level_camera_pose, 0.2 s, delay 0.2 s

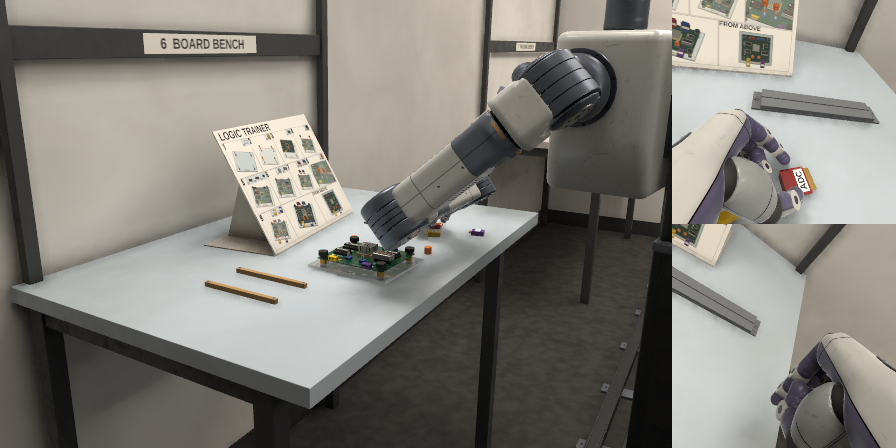R 393 269 1651, 1 100 0, -75 0 66, 0, tips 21 44 80, 17 47 124, 6 44 74, -10 40 66, -23 39 60. L 246 404 1509, 21 68 70, 95 1 -30, 14, tips 15 -27 124, 15 -68 126, 7 -44 74, -10 -40 66, -22 -39 59. Base. Camera 433, 0 27 96, 100 0 0
R598567663501600500425500566000t500500500i500500500m500500500r500500500l500500500 L561601627521568570595501470014t500500500i500500500m500500500r500500500l500500500 B500500500

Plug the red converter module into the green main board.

Ri500501501r500500501 L561603627521568570596500470010t500496500i500506500r500501500
